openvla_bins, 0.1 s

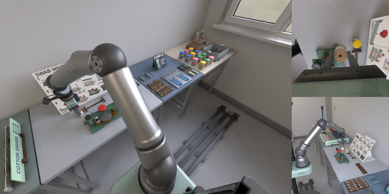R -409 83 697, -1 68 73, -64 -57 52, 43. Base. Camera 675, 0 -68 -73

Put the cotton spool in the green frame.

140 124 131 128 128 128 95 128 128 128
